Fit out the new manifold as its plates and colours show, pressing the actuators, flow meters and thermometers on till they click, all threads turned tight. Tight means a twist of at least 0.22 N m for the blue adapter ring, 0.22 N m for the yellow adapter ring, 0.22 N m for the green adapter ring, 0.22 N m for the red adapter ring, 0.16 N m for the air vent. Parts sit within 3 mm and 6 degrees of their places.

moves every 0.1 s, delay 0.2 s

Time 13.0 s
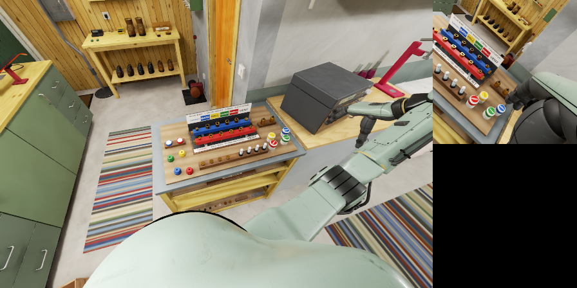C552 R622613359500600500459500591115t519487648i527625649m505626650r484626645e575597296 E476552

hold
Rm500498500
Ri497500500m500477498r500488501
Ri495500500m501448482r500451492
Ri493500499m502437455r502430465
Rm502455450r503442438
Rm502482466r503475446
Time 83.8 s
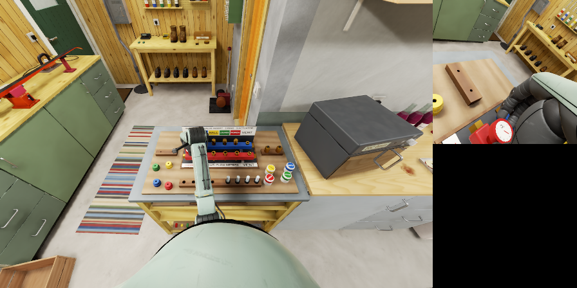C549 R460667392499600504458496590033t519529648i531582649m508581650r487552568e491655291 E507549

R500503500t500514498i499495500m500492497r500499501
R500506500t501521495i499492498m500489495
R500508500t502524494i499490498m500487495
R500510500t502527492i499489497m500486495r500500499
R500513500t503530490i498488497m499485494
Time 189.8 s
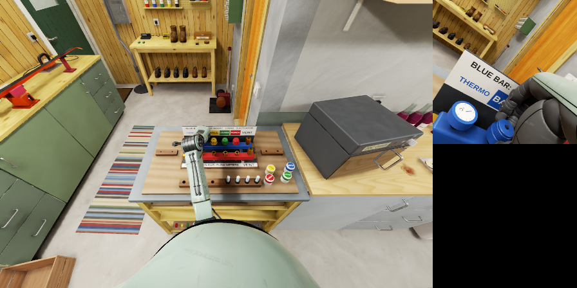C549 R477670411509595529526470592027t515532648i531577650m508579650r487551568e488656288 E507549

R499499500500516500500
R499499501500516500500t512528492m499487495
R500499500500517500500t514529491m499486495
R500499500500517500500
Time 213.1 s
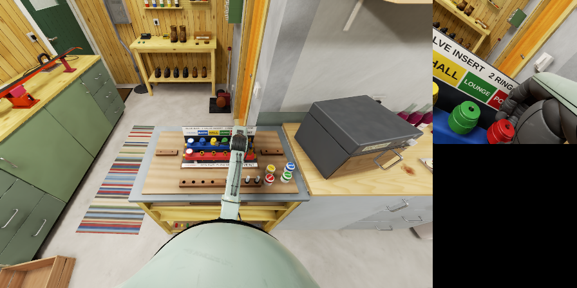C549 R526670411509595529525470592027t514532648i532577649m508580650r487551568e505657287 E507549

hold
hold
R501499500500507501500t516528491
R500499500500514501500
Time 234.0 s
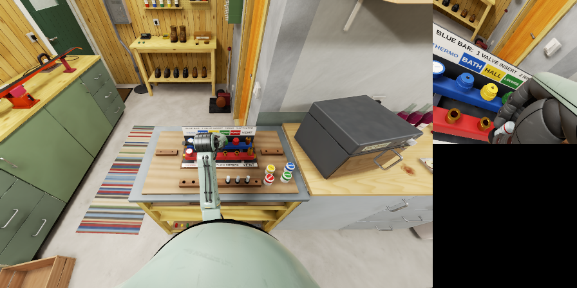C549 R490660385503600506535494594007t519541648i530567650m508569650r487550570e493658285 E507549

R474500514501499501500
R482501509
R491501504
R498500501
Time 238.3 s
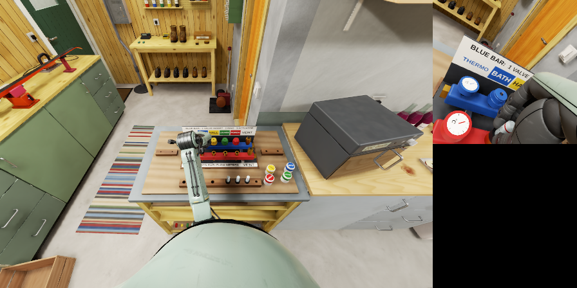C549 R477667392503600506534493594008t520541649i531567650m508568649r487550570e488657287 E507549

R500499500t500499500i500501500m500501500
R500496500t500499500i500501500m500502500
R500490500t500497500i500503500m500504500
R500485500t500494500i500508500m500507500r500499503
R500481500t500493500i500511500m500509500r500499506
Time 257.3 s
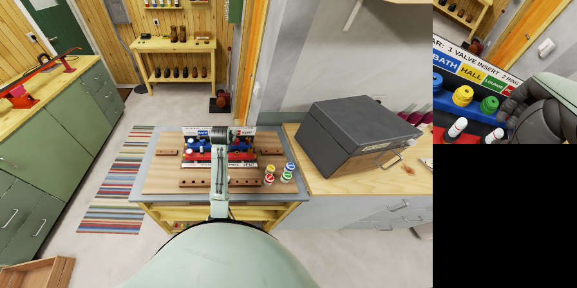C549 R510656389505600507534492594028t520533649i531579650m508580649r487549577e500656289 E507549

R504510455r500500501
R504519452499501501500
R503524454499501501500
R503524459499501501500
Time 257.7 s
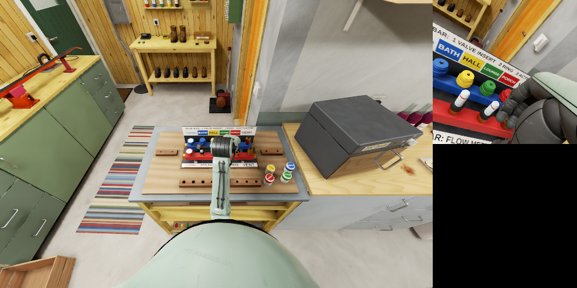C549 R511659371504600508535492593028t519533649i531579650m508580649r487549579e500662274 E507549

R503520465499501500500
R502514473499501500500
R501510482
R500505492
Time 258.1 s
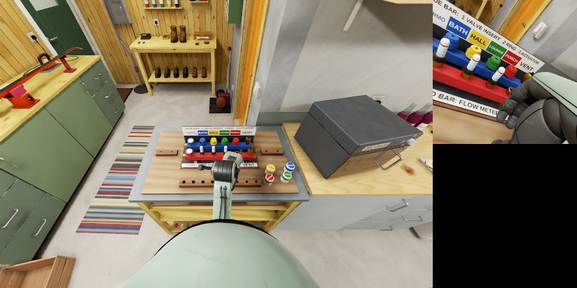C549 R512667356503600507536492593028t519533649i531579650m508580649r487549579e499665254 E507549

R500502498
hold
hold
R500507500t500503500m500499501
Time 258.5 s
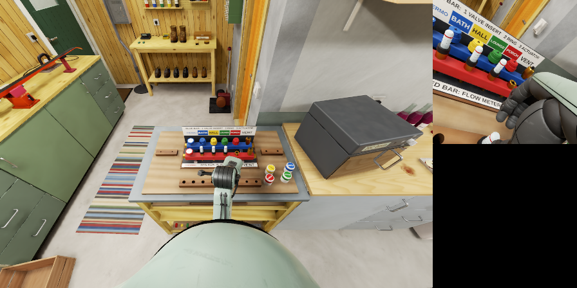C549 R512669353503600507537493593028t519533649i531579650m508580649r487549579e499665251 E507549

R500515500t500506500i500496501m500496501
R500519500i500496500m500495500
R500518500t500505500i500495500m500494500
R500515500t500505500i500494500m500494500
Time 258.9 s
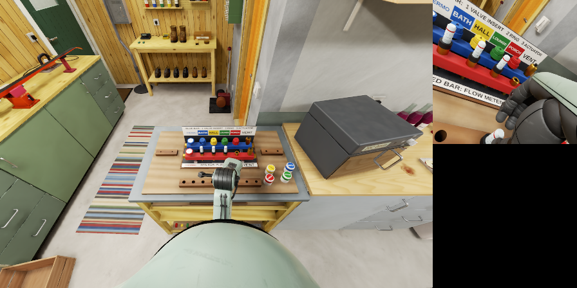C549 R512674353503600506537493593020t519537649i531576650m508576650r487549579e498665248 E507549

R500511500t500505500m500495500
R500505500t500505500i500494500m500494500
Rt500502499i500499499m500499499
Rt500506498i500499499m500498499r500500497
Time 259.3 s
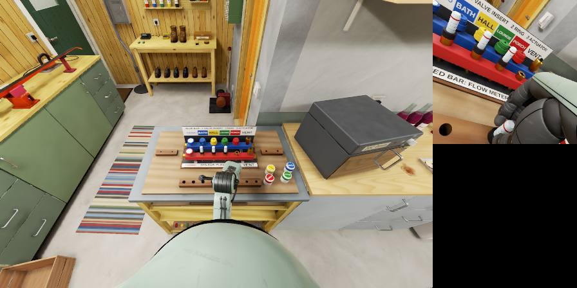C549 R512679353503600506537493593009t520542649i531570650m508570650r487549579e498665245 E507549

Rr500500496
Rt500506498i499497499m500496498
Rr500500497
R500496500m499496499r500500497
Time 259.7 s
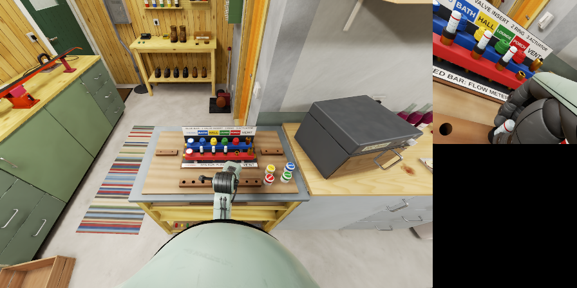C549 R512679353503600506537493593008t520543649i531570650m509570650r487549576e498665245 E507549

R500490500r500500497
R500486500r500501497
R501483502
R503481510
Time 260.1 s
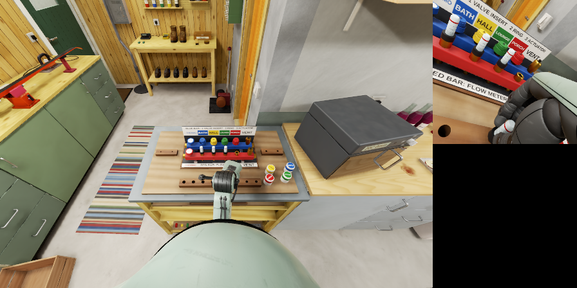C549 R512675353503600507537493593007t519543648i530570649m508569650r487549572e498665247 E507549

R507481520r500501499
R512482533
R516484543500499500500
R518484548500498500500
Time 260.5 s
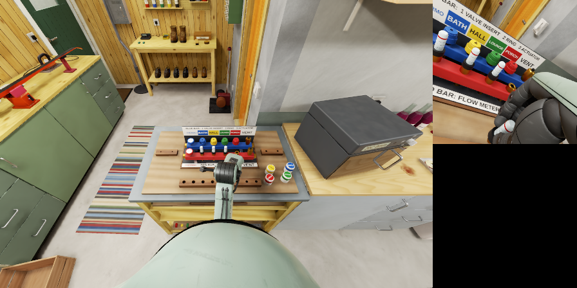C549 R516667362503600506537493593007t519543648i530570649m508569650r487550571e500664261 E507549

R518485548
R516487544500499500500
R514491539
R511496530501499500500
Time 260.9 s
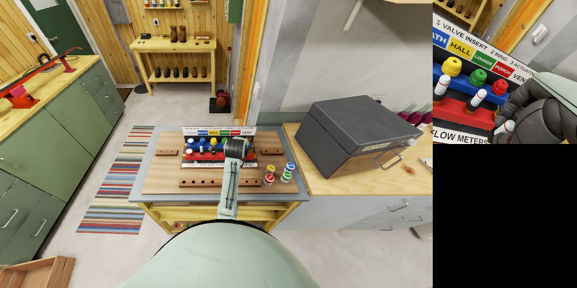C549 R523661382502600505535494594007t519543648i530570649m508569650r487550570e504659283 E507549

R508499520
R504500510
hold
hold
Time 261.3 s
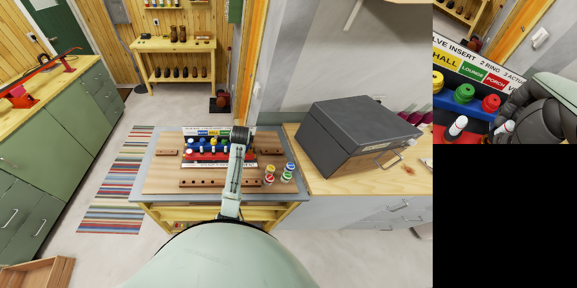C549 R527660392502600506534494594007t519543648i530570649m508569650r487550570e507655291 E507549

hold
R498504499503500497500
R498507497506500495500
R498508497
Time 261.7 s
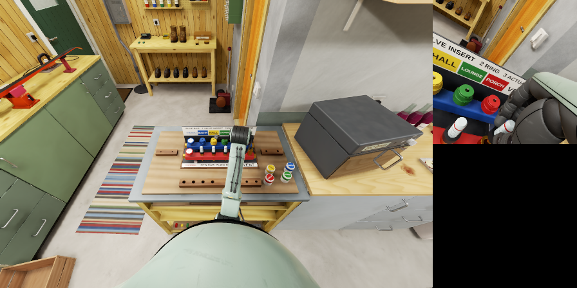C549 R527661392504600508534491594007t519543648i530570649m508569650r487550570e506656289 E507549

R499508498
R501508500
R501508501
R500505500
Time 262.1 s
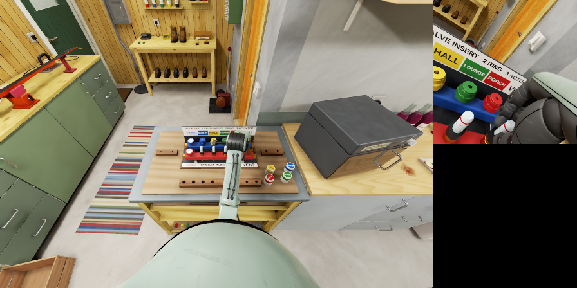C549 R526664391507599511533487593007t519543648i530570649m508569650r487550570e505658284 E507549

hold
hold
hold
R500503500
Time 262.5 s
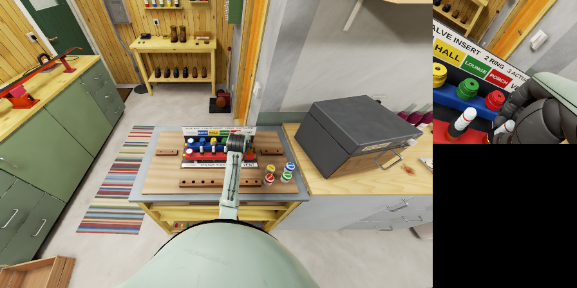C549 R526665391507599511533487593007t520543648i530570649m508569650r487550570e505658284 E507549

R500506500
R500509500499500500500
R500513500
R500516501498500500500t499504499i500498500m500496498
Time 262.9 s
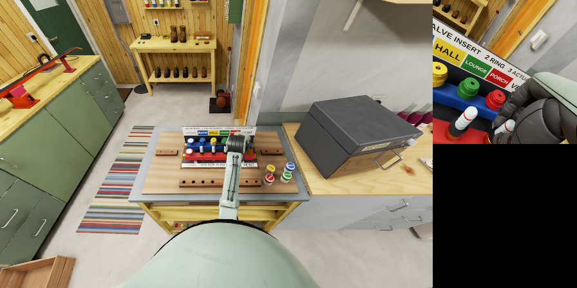C549 R526667392507599511533487593006t519544648i530570649m508569650r487550570e505659283 E507549

R500519500t501505499m500498499
R500518500
hold
hold
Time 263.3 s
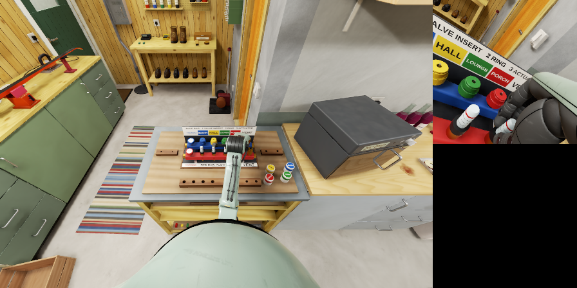C549 R527667392507599512533487593006t519544648i531569650m508569648r487550570e505659284 E507549

R501513501
R501507501
R501502501500500500500
R501497501
R500496500
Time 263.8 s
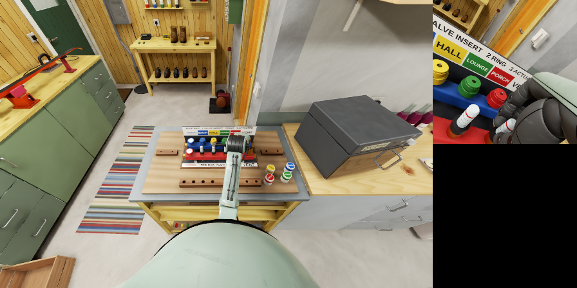C549 R527667391507599511533487593007t520543648i531569650m508569649r487550570e505659283 E507549

hold
hold
R500499500t500503499m500499499
R500500500t500501500i500501500m500500499
Rt500499500m500501500
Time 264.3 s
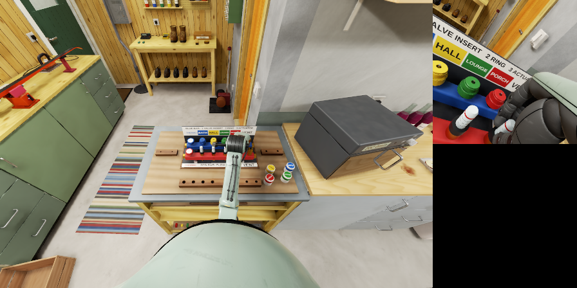C549 R526666391507599511533487593007t520543649i531569650m508569650r487550570e504659283 E507549

Ri500501500
R500499500t500499500i500501500m500501500
R500497500t500499500i500502500m500502500
R500490500t500495500i500505500m500505500
R500484500t500492500i500508500m500508500r500499504
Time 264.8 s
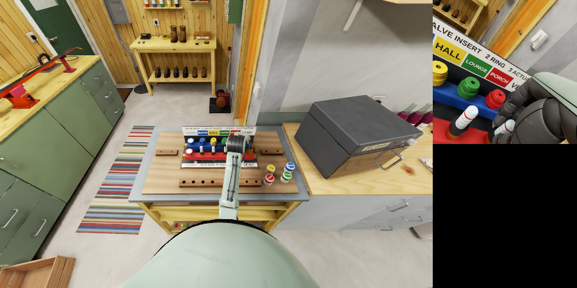C549 R526666391507599511533487593011t520541649i531571650m508571649r487550570e504659283 E507549

R500481499t500490500i500510500m500511500r500499506
R502481499500501501500t500489500i500511500m500511500r500499506
R512485498500504501500t500489500i500511500m500511501r500499505
R524491495499508501500t500489500i500511500m501511501
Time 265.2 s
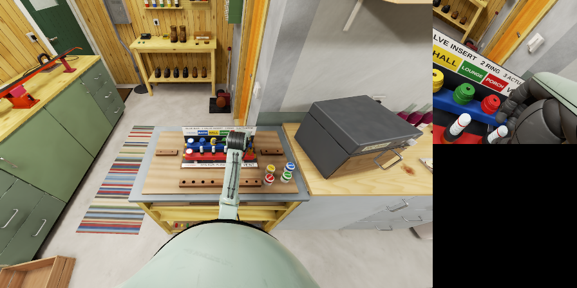C549 R526659391507599512533487593030t520532649i531581650m508581649r487549575e505657287 E507549

R536499492498513502500t500492500
R544506490498517502500m500504500r500500501
R549511490499518502500
R550513489499518502500
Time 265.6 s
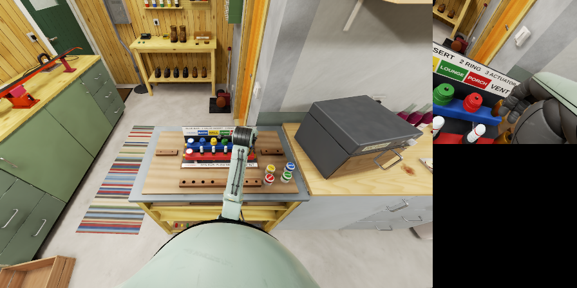C549 R539656388506599509548489587054t520520649i531593650m508593650r487548579e509656289 E507549

R551515489498519501500
R550516489498519501500
R550517489498518502500
R551517489499518502500
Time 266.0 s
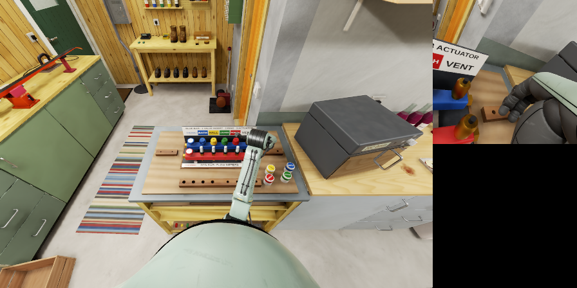C549 R561663383505600505571493571056t520519649i531594650m508594650r487548580e515655289 E507549

R551516489499519501500
R550516489498519501500
R545514491498517501500
R539513492499514501500
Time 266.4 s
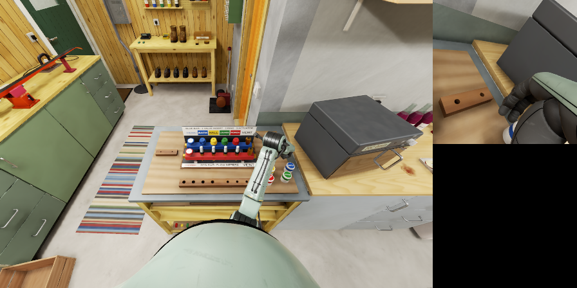C549 R583670378502600502588498548056t520519649i531594650m508594650r487548580e523652292 E507549

R530510493499511500500
R520506495499508500500
R510503498
hold
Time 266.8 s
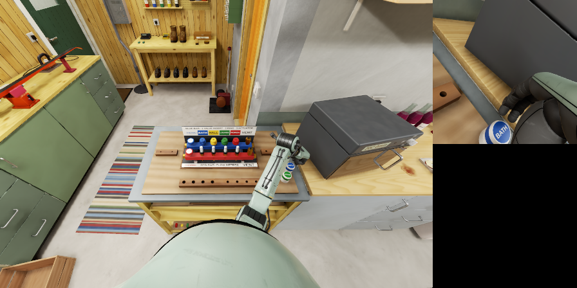C549 R598675374499600500595501530056t520519649i531594650m508594650r487548580e528649294 E507549

hold
hold
hold
hold
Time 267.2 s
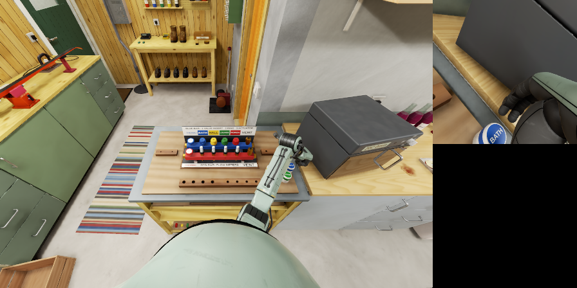C549 R600676374500600499596500528056t520519649i531594650m508594650r487548580e529649294 E507549

R499500501
hold
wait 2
R500505500t500505500i500496500m500496500
R500510500t500506500i500495500m500494500
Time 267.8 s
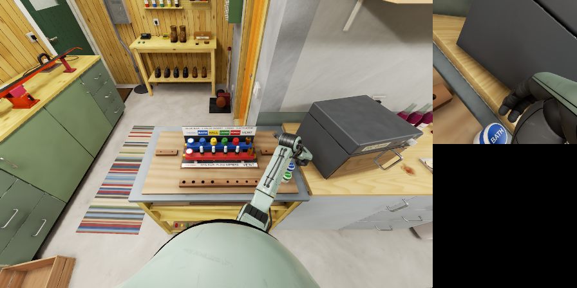C549 R600676374500600499596500528056t520519649i531594650m508594650r487548580e529649294 E507549

R499513500t500506500i500495500
R499513500t500504500i500495500m500494500
R500510500t500504500i500495500m500494500
R500507500t500504500i500495500m500494500
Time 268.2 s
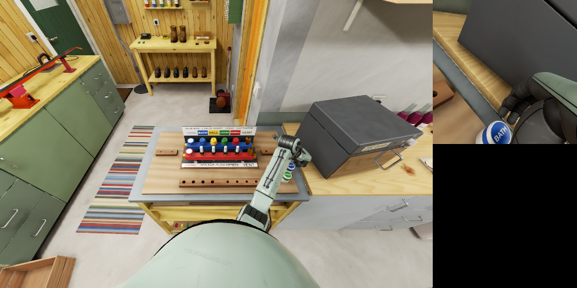C549 R600680375500600499596500528044t520525649i531588650m508588650r487548580e528650293 E507549

Rt500499500i500495500m500499500
R500502500t500501500i500499500m500499500
Rt500511498i499496499m500495498r500500499
R500500500t501521495i499493498m500490496r500500496
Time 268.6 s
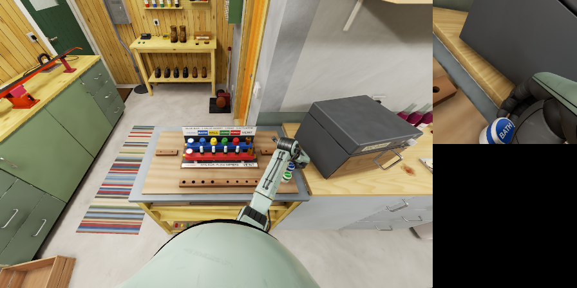C549 R600682375500600499596500528039t520525649i531583650m508584650r487548580e528650293 E507549

R500495499i499492498
R499488500t502519496i499492498m500490497r500500496
R492480503r500500497
R482476506500498500500r500500497
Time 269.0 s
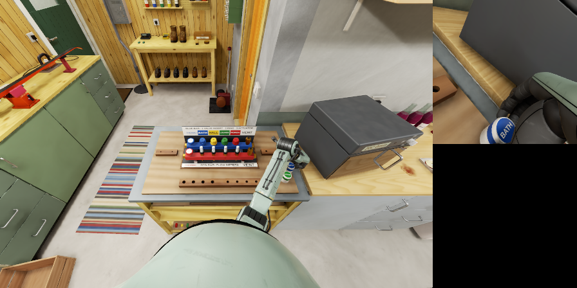C549 R600681374500600499596500528036t519528648i531583650m508583650r487549576e528650293 E507549

R470474509500497500500t502521495i499490498m500489497r500500497
R461474511500496500500t502523494i499489497m500488496r500501497
R456474513500496500500t503526493i499488497m499487495r500501497
R455474513500496500500r500501497
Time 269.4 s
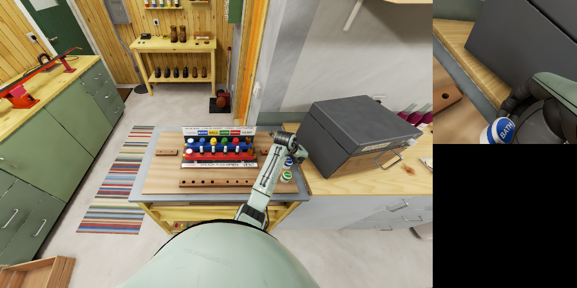C549 R590670378500600500595500531036t519528649i531582650m508583650r487549572e524649296 E507549

R455473514499496501500
R455473514499495501500m500487496r499501498
R455473514500495500500
R455474514500496500500
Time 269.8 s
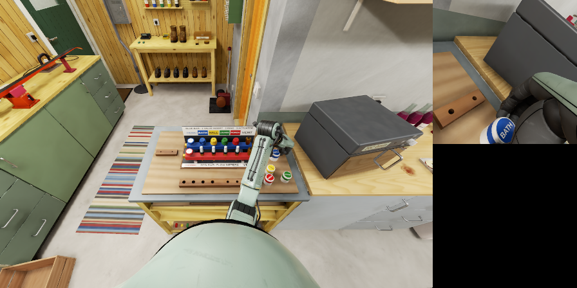C549 R570659383500600500593500537035t520528649i531582650m507583650r487550568e517648301 E507549

R453478514500496501500
R452483515499495501500
R451489515499495501500
R449493516500495501500
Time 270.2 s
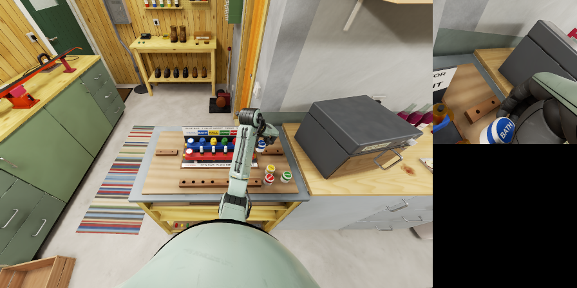C549 R550649390501600500590499543035t520528649i531582650m508583650r486551567e510645308 E507549

R449496515500495500500
R449498515500495500500
R449501515500494501500
R449503516500495501500
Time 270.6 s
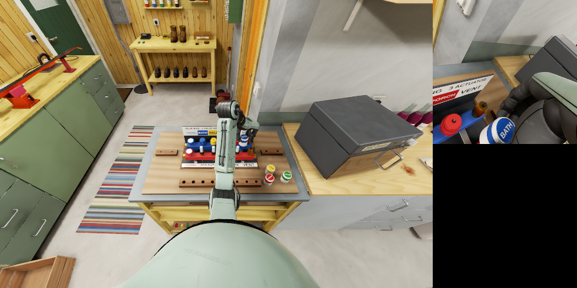C549 R528646396501600500587500550035t520528649i531582650m508583650r486551567e499643311 E507549

R450506515500495500500
R450508515500495500500
R450509515501495501500
R451510515501495501500
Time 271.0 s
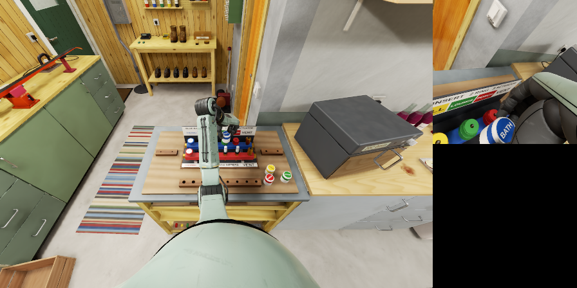C549 R505648403501600499582500557035t520528649i531582650m508583650r486551567e489640314 E507549

R455510513500495501500
R461508511500496501500
R471505509501497500500
R481504505501498500500
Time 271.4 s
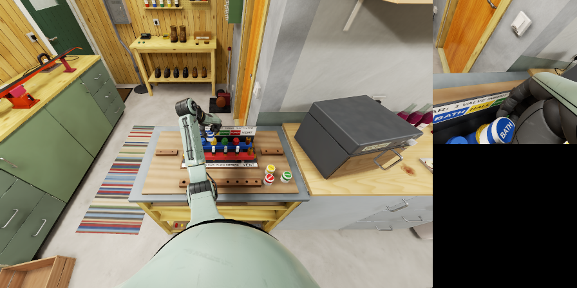C549 R485653410500600499578500563035t520528649i531582650m508583650r486551567e481637315 E507549

R491502503
R498500501
hold
hold
